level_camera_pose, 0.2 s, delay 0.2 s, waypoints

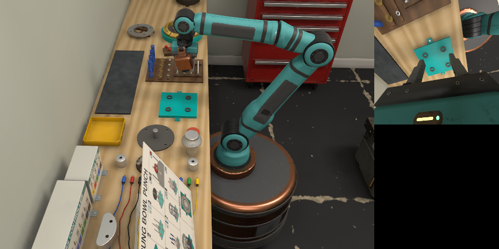R -5 899 1371, 0 100 1, 99 1 -15, 60. Camera 1061, 1 67 74, 100 -1 0
R499725593500600501599501485060

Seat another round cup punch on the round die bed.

R500725570499600500598501481060
